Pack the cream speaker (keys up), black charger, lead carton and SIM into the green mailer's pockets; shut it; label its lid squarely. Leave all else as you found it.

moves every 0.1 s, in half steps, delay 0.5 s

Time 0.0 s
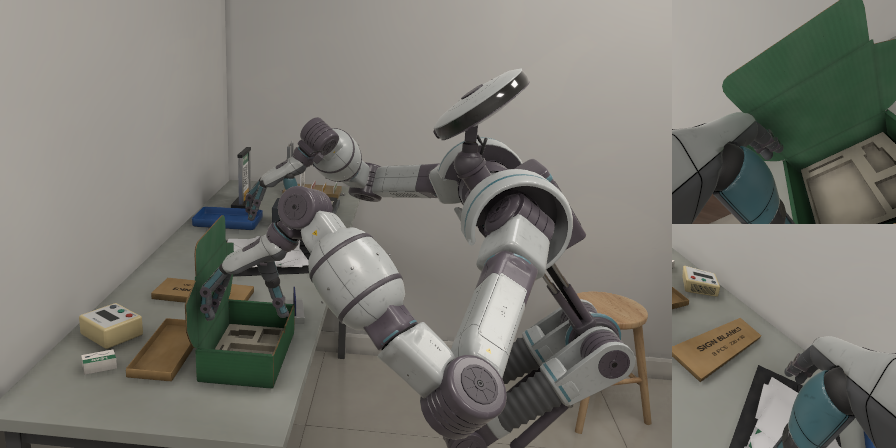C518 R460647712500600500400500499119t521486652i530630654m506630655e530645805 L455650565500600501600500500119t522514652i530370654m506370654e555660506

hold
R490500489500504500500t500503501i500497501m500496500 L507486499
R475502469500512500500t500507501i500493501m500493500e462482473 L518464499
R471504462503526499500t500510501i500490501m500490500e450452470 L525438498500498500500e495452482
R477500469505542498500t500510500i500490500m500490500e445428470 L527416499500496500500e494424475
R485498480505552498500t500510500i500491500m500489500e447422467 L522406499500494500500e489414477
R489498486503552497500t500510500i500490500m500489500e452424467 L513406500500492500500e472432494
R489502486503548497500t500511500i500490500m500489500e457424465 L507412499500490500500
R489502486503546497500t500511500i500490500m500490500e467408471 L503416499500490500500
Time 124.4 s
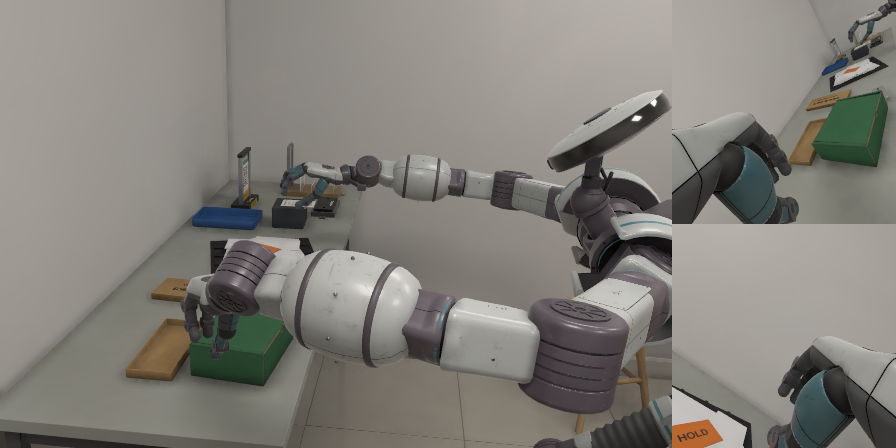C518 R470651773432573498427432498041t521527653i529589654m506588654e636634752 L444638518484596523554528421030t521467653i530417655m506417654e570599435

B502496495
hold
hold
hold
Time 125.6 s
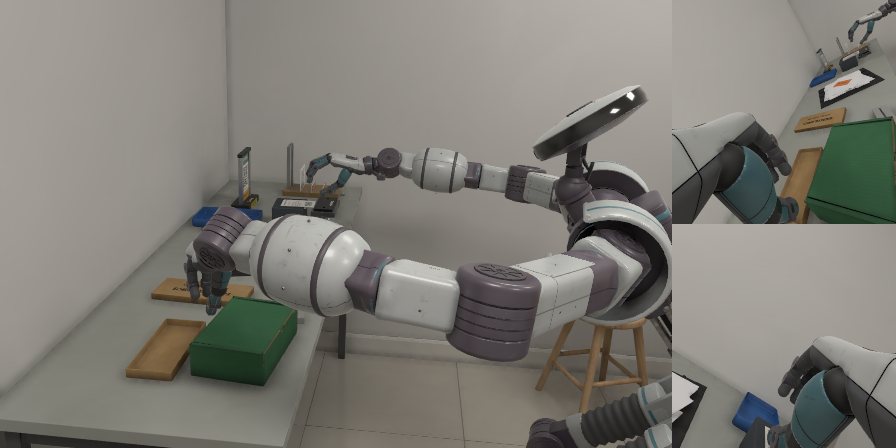C518 R488651806432573504427432505041t521527653i529589654m506588654e652634772 L437638555487596524546528416030t521467653i530417655m506417654e552599464

R532498588e486514496
R528498581
R523496564
R516502542
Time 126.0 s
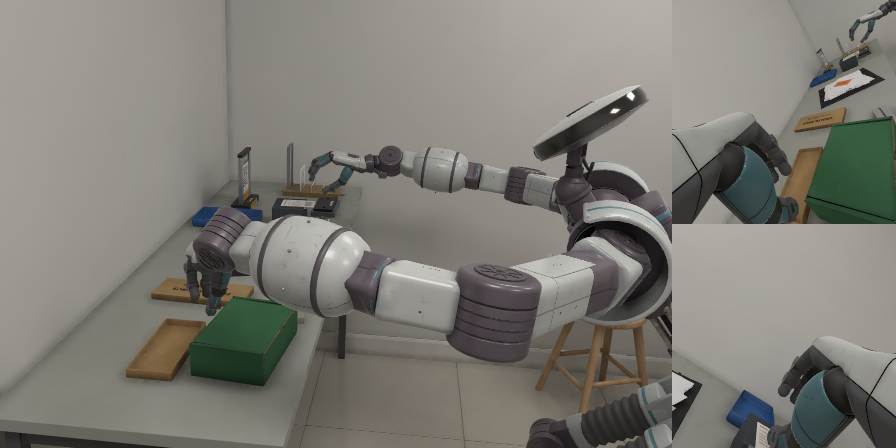C518 R490650812432573504427432505041t521527653i529589654m506588654e651636771 L437638554487596524546528416030t521467653i530417655m506417654e552599464

R507500523
hold
hold
hold
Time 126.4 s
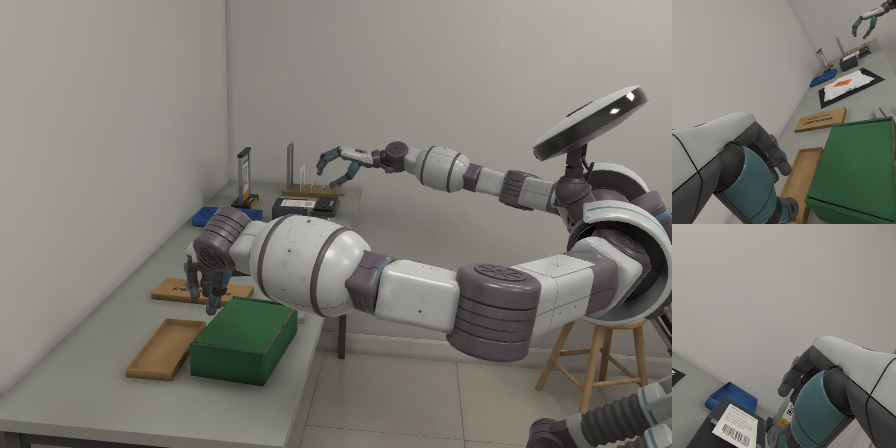C518 R496649830431572504428431505041t521527653i529589654m506588654e648639771 L437638555487596524546528416030t521467653i530417655m506417654e552599464

R499518484t500502499i500501500
R494540466t500501500i500500501m500499501
R490562451t500503500i501500500m501500500
R487570443t500505499i500497499m500499499e526526497
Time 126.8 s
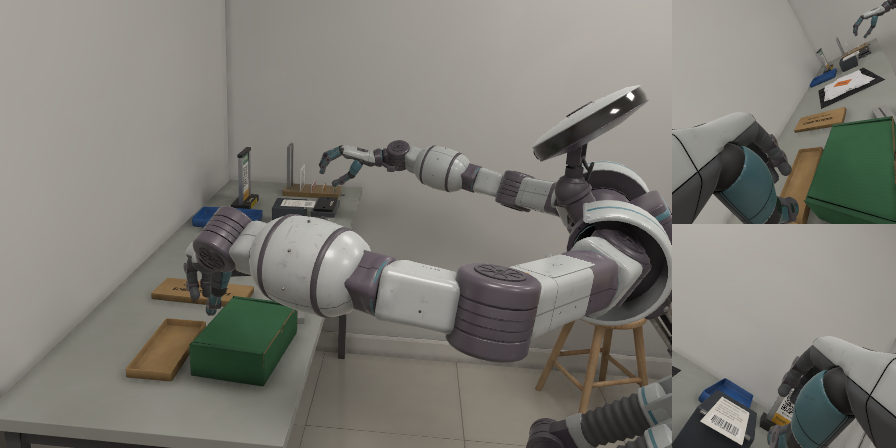C518 R498650834431572504428431505041t521527653i529589654m506588654e646640770 L437638555487596524546528416030t521467653i530417655m506417654e552599464

R476564451t500501500i500497500m500498500e508524493
R466550469t500502500i500498500e480524491
R460534486500500500500t500499501i500501501m500500501
R459524499t500501500i500498500m500498500
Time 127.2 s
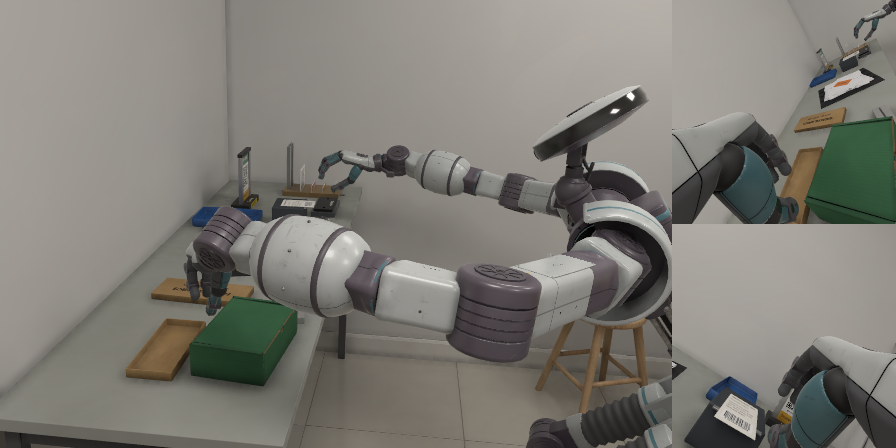C518 R497655830431572505428431505039t521529653i529589655m506588655e648642770 L437638555487596524546528416030t521467653i530417655m506417654e552599464

R462514502t500502500
R469512501t500506499i500495499m500497499
R484504501500502500500t500502500i500498500m500497500
R497496501t500503500i500496500m500495500
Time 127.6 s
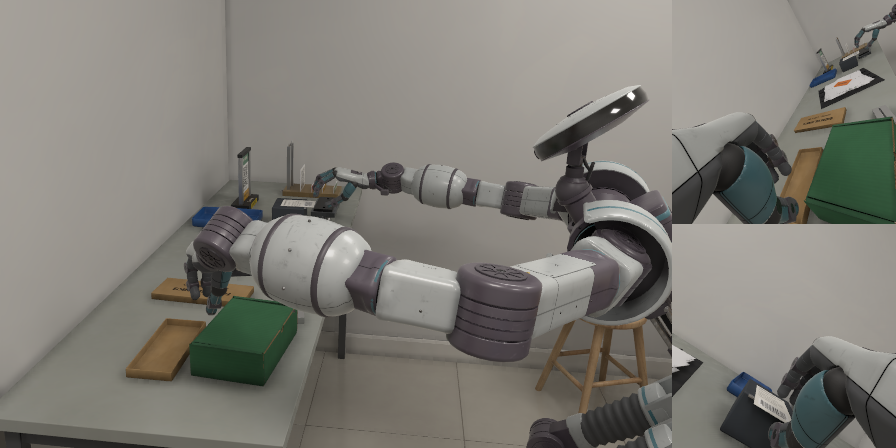C518 R492668821431572505428431505034t521532653i530586654m506586655e649647769 L437638555487596524546528416030t521467653i530417655m506417654e552599464

R504494502t500502500
R504494502t500504500i500495500m500495500
R503496499i500496500m500495500
R503496499t500503500i500496500m500495500
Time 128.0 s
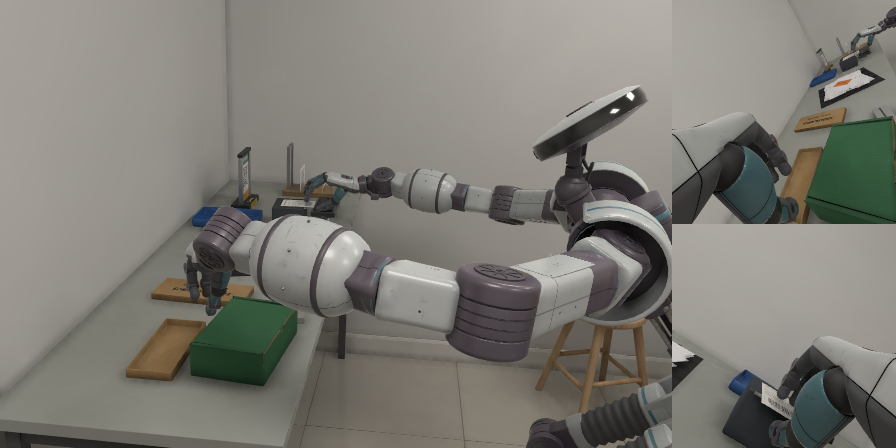C518 R484671821431572505428431505028t522535653i530583654m506584654e640651766 L437638555487596524546528416030t521467653i530417655m506417654e552599464

R503496499t500503500i500496500m500495500
R502494501t500503500i500496500m500495500
R500496500t500503500i500496500m500495500
Rt500504500i500496500m500495500
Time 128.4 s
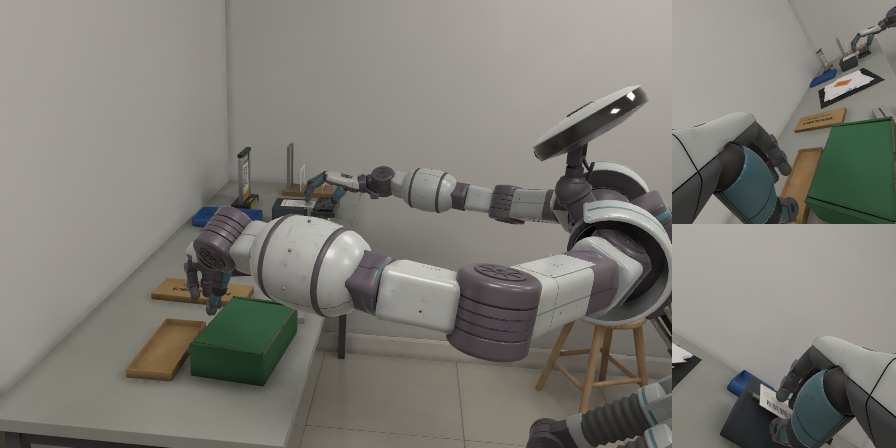C518 R484670821431572505428431505020t522538653i530579654m506578654e640650766 L437638555487596524546528416030t521467653i530417655m506417654e552599464

Ri500495500m500495500
Rt499504500i500495500m500495500
Rt499504500i500495500m500499500
Rt499505500i500495500
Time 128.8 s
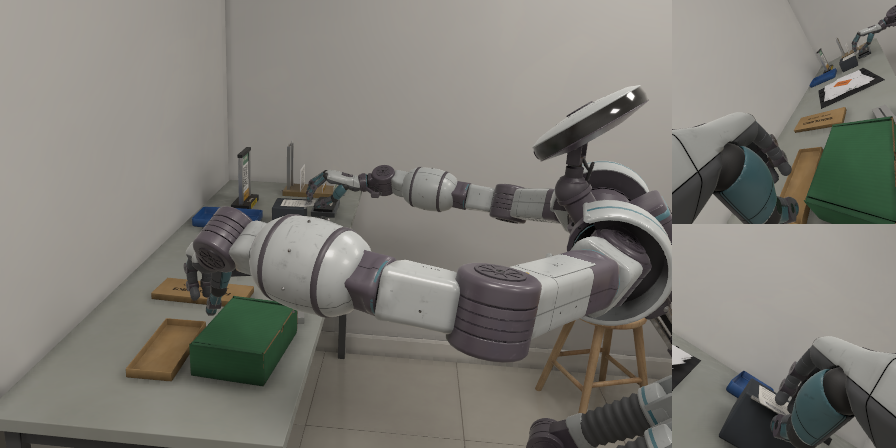C518 R485669821431572505428431505011t522541653i530574654m506572655e640650767 L437638555487596524546528416030t521467653i530417655m506417654e552599464

R497498501t500502500i500499500m500497499
R490482502t500505498i500497498m500495498
R481462502t501510496i500495497m500495498
R476450500500498500500t501512496i500494497m500496498e475472502
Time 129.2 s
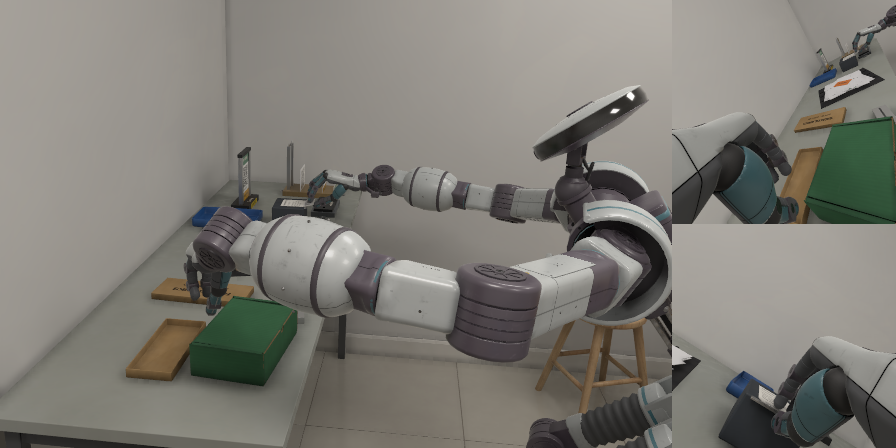C518 R485668821431572505428431505003t522544653i530568655m506567655e640650767 L437638555487596524546528416030t521467653i530417655m506417654e552599464

R476446500t501510497e476468500
R478444499i500494498m500496498e478468501
R478444501e476470500
R477446502e475472497
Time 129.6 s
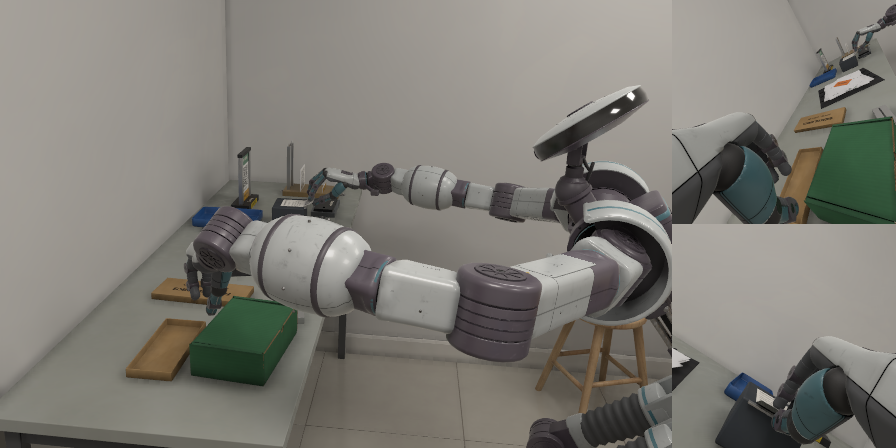C518 R484666821431572505428431505000t522546653i530566654m506565655e640649767 L437638555487596524546528416030t521467653i530417655m506417654e552599464

R478446501e472472498
R479450501e475472497
R484458501e481474498
R491476500e487488499
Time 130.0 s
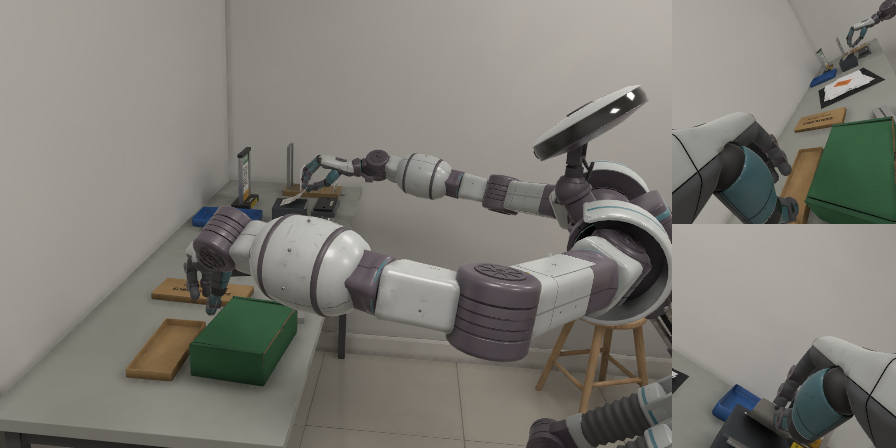C518 R479654821431572505428431505000t522549652i530565654m505565654e634642767 L437638555487596524546528416030t521467653i530417655m506417654e552599464

R497490501e498496499
hold
hold
R498496471499500497500
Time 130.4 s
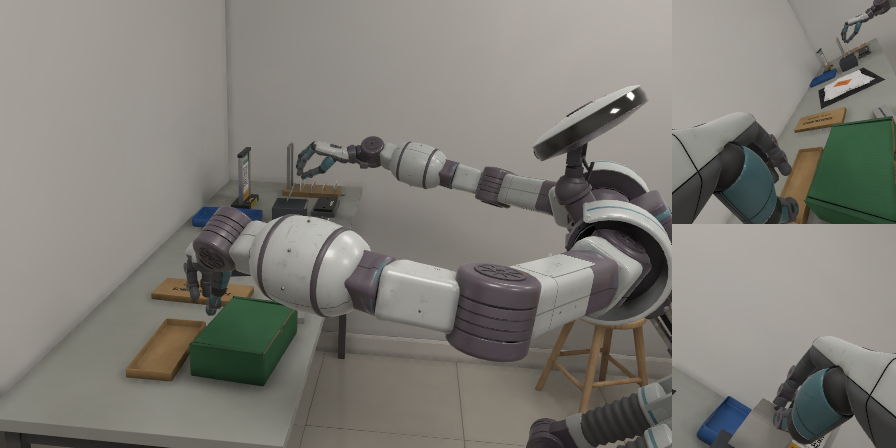C518 R474643822431572505428431505000t522548652i530565654m505565654e628636767 L437638555487596524546528416030t521467653i530417655m506417654e552599464

R498492442499500493500
R498486415499500488500
R499484398500498485500
R500486392499498482500e530440512
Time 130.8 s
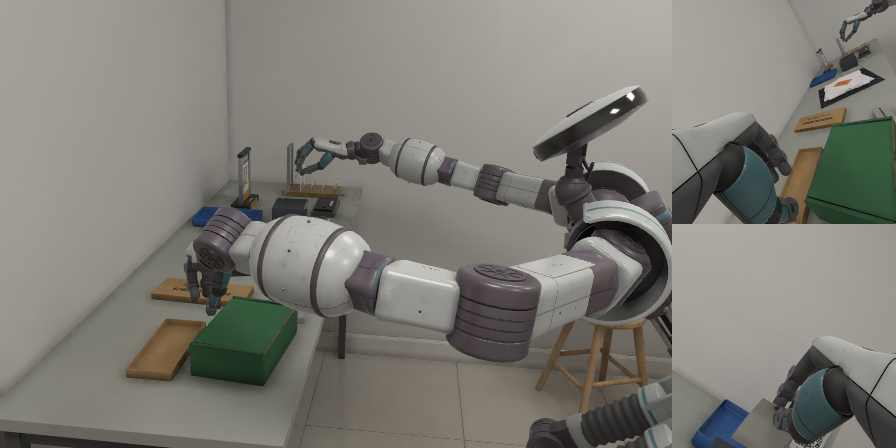C518 R473641822431572505428431505000t522548652i530565654m505565654e627634766 L437638555487596524546528416030t521467653i530417655m506417654e552599464

R500488392497498483500e521446507
R498488391498498486500e509456504
R498490391499498488500
R500490392497500492500
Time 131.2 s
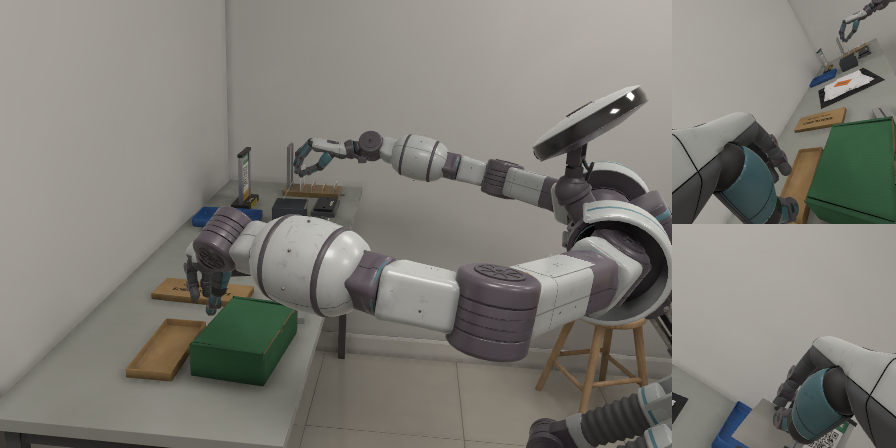C518 R473639808435576505424435505000t522548652i530565654m505565654e632630769 L437638555487596524546528416030t521467653i530417655m506417654e552599464

R500494390
R500496390499500497500
R500496390e492498498
R498496391500500500500e488500497
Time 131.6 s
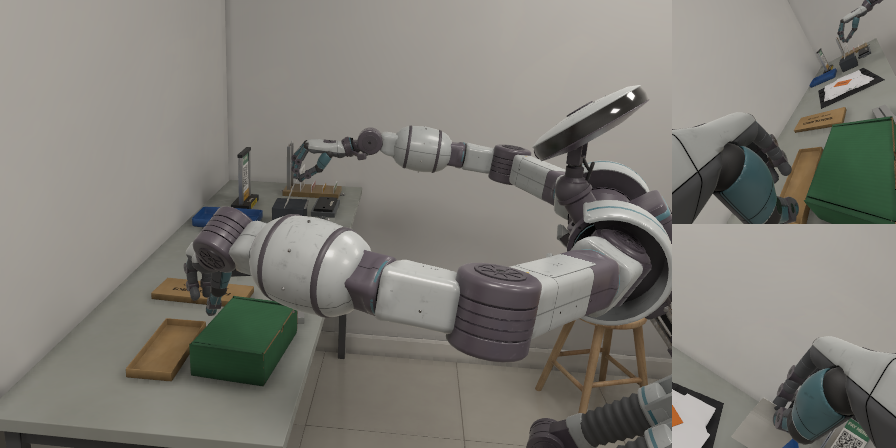C518 R473637785444583504417444505000t522548652i530565654m505565654e637619771 L437638555487596524546528416030t521467653i530417655m506417654e552599464

R500496392500502500500e480504495
R500496392e478506494
R501500393e468508492
R500496390498500499500e465506490
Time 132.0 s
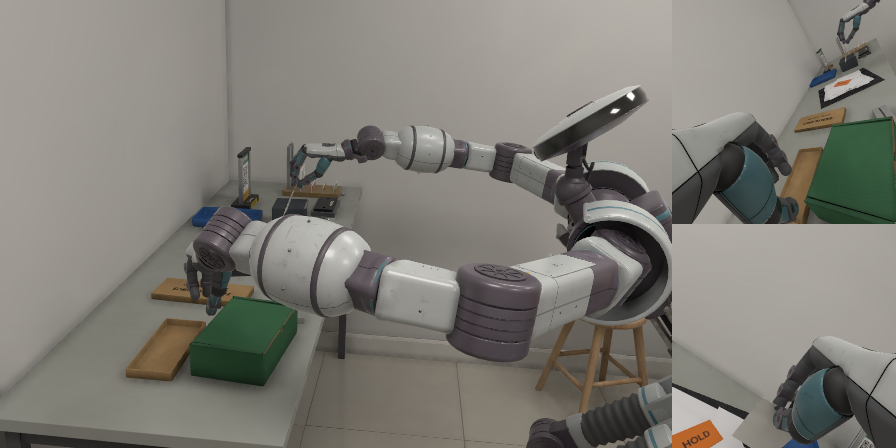C518 R473636761447584504416447506000t522548652i530565654m505565654e638617771 L437638555487596524546528416030t521467653i530417655m506417654e552599464

R500498390498502499500e459506488
R499494389e452502484
R500496392e450504484
R500496392501502498500e442502478
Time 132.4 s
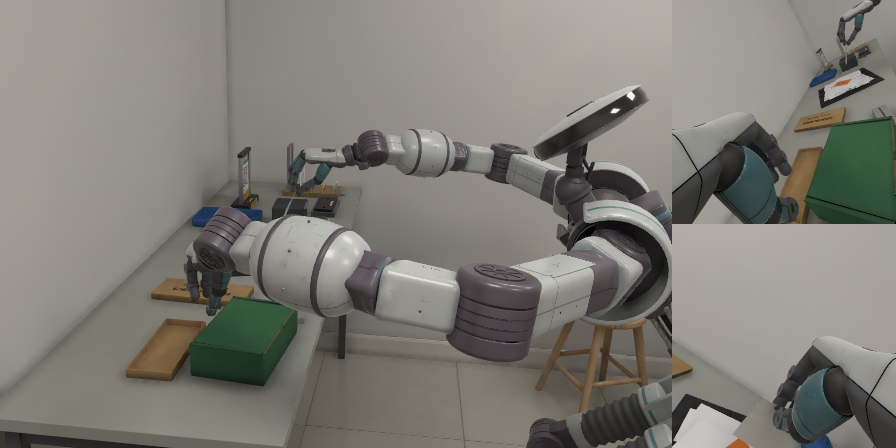C518 R473635738446584505416446507000t522548652i530565654m505565654e634618770 L437638555487596524546528416030t521467653i530417655m506417654e552599464

R500496392e437502473
R500496390500502500500t500508497i499493497m501497499e435500470
R502502391e437500471
R500498390e431498464
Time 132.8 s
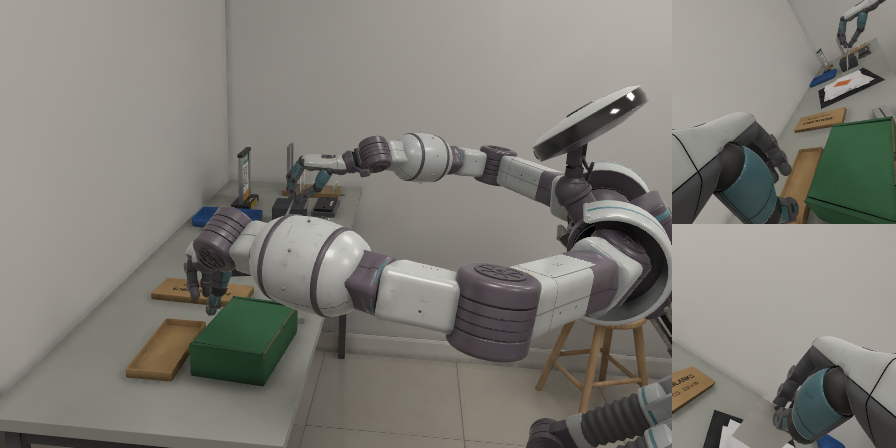C518 R473634714447584505416446508000t522548652i530565654m505565654e625619767 L437638555487596524546528416030t521467653i530417655m506417654e552599464

R500496392500502500500e425498457
R500494392e423496451
R500498390501502498500e424494449
R500496390e423492442
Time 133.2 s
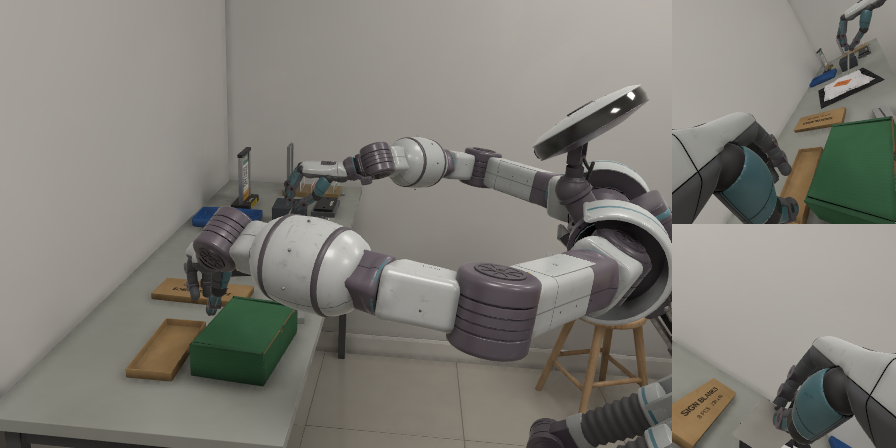C518 R473633690447584506416447509000t522548652i530565654m506565654e612620762 L437638555487596524546528416030t521467653i530417655m506417654e552599464

R500496392500502500500e425494439
R500498392e426494432
R500498392500502500500e427492429
R501496393e431492426
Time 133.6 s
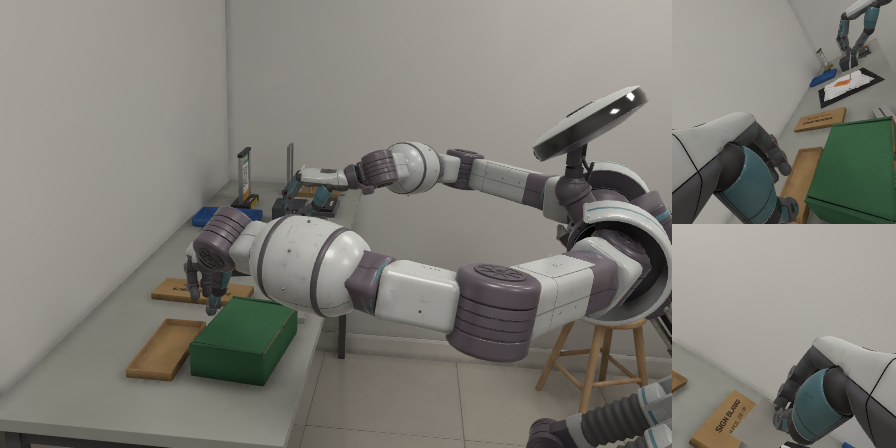C518 R473632667447584506416446511000t522548652i529564653m506565654e597620753 L437638555487596524546528416030t521467653i530417655m506417654e552599464

R501496397e436490424
R501498417500502500500e450490437
R500498443
R500498471
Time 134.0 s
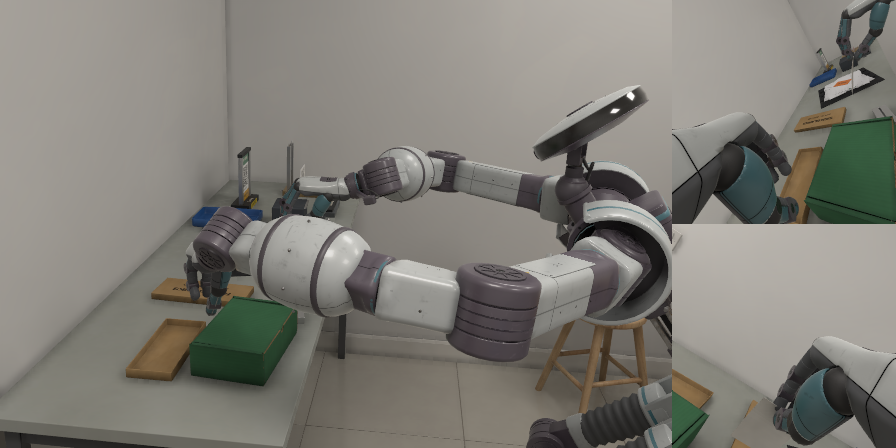C518 R473632643447584507416446512000t522548652i529564653m506565654e581618740 L437638555487596524546528416030t521467653i530417655m506417654e552599464

hold
hold
hold
R488510479501502503500
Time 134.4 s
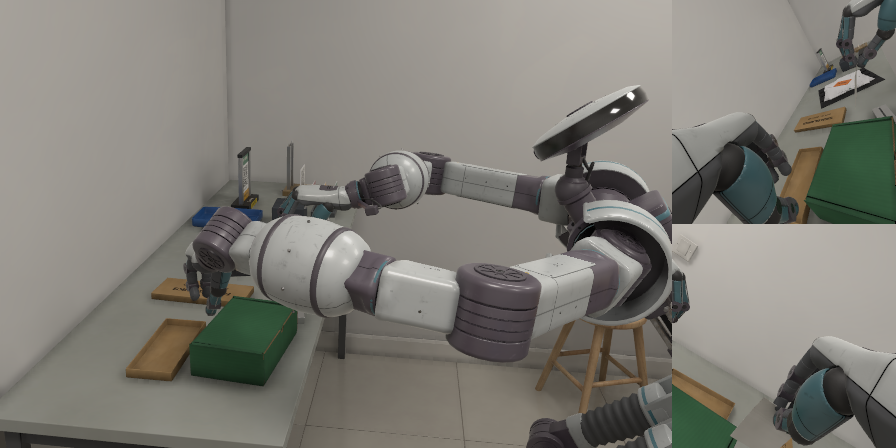C518 R474631624447584508417446513000t522548652i529564653m506565654e567616725 L437638554487596524546528416030t521467653i530417655m506417654e552599464

R475518455503504508500
R459528432503506512500e458514430
R451532420504506515500e455512417
R449534415503508517500e453518406
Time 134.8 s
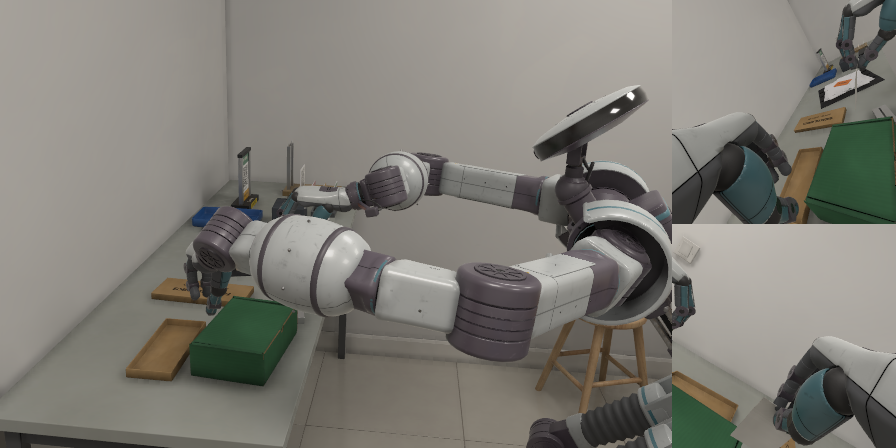C518 R474631622447584508417446513000t522548652i529564653m506565654e565616722 L437638555487596524546528416030t521467653i530417655m506417654e552599464

R453534416503508517500e458522405 L500502504500502500500
R459540428504506515500e467524414 L500508524495508497500
R467544443503504512500e477528430 L498516547488516497500
R484548468500502509500e488528459 L497522569484524497500
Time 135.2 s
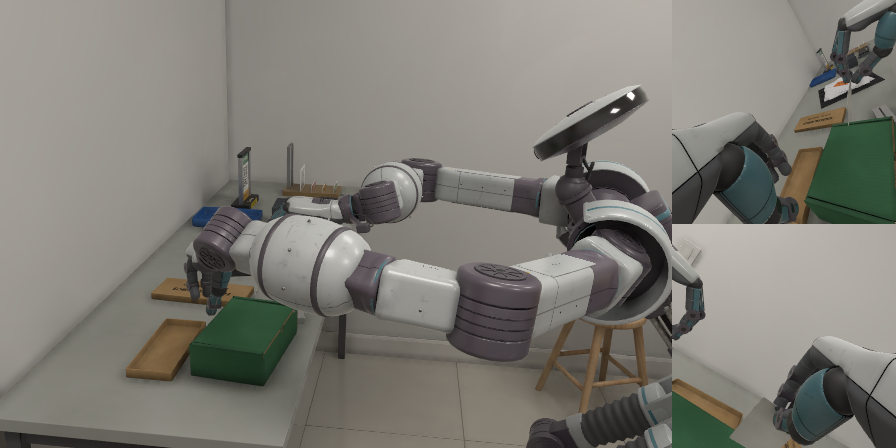C518 R467635611442581511420441515000t522548652i529564653m506565654e560618713 L437638555487596524546528416030t521467653i530417655m506417654e552599464

R500550491e497524488 L498528581481528493500
R513542500 L496526584481528493500
R521536497500500500500 L496526584480528495500
R525534494 L501532580480528495500
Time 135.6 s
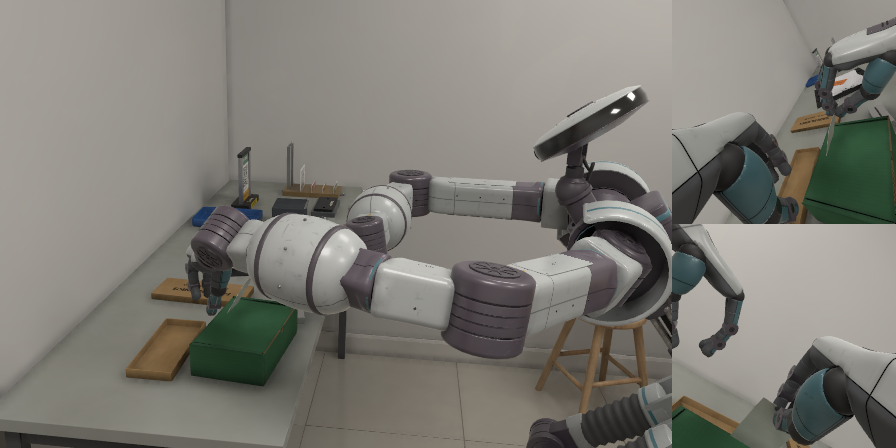C518 R457642594434574516428433517000t522548652i529564653m506565654e551622693 L437639558489597522543525413030t521467653i530417655m506417654e551599465

R525536494 L504534577485526495500
R522536495e503518499 L510540564488516497500
R518536495e502516496 L516544547494508499500
R515536496e502518496 L520542533498504499500
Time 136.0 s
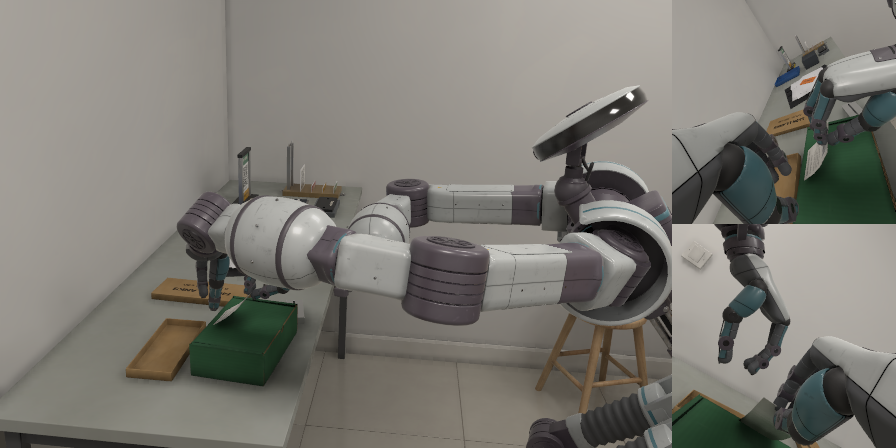C518 R458652592433572517430431517000t522548652i529564653m506565654e549628688 L436645575496599511525511404030t521467653i530417655m506417654e538595480

R513534495i500495498e502520496 L522542528
R505518498e501508498 L518538524
L516532518
R500500500 L510518511
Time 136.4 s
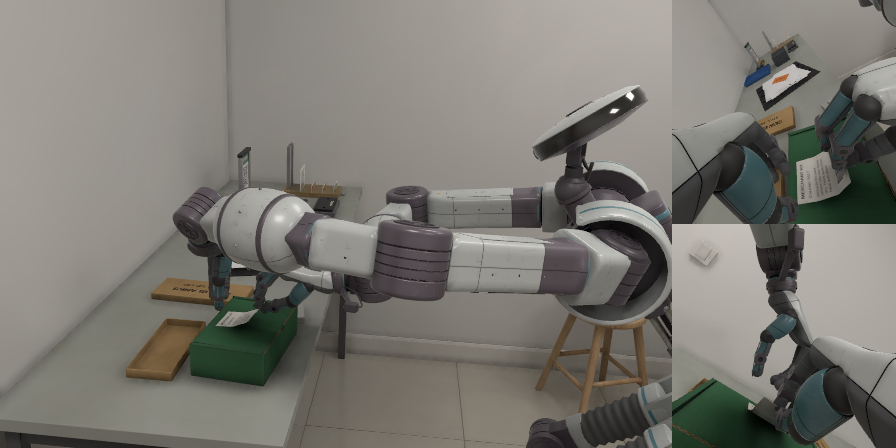C518 R462659591433572517430430517000t522548652i529564653m506565654e550633688 L438654589500600500510500400030t521467653i530417655m506417654e528593496

hold
hold
hold
L500502500
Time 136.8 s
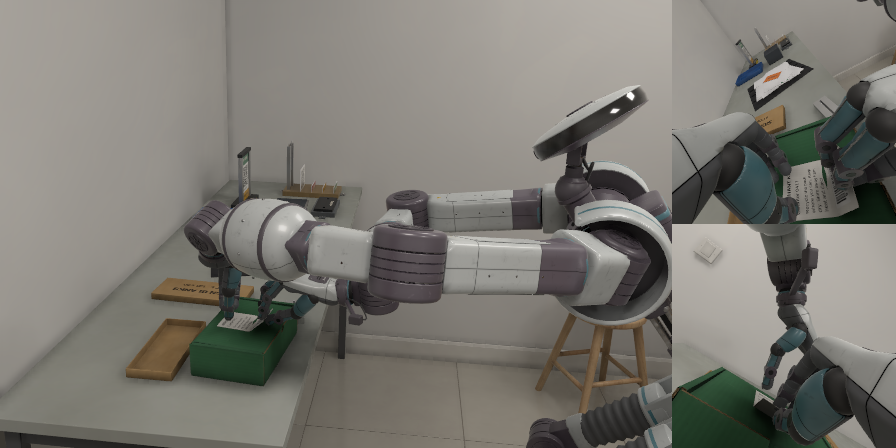C518 R464665590432572517430430517000t522548652i530564653m506565654e550636688 L442662595500600500508500400030t521467653i530417655m506417654e526595497

L500508500
L500512500
L500514500
L500514500
L500518500
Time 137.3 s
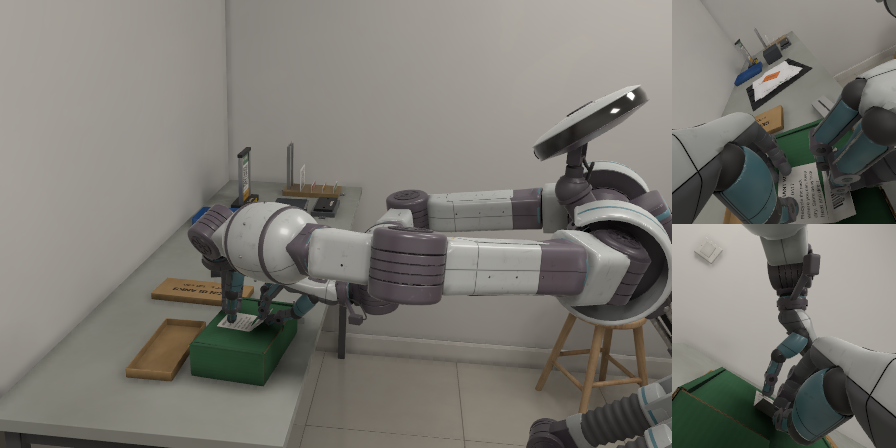C518 R465665590433572517430431517000t522548652i530564653m506565654e550636688 L443664596500600500508500400030t521467653i530417655m506417654e526596497

L498520499
L498522499
R500500500 L499524497t501500501m500499501
hold
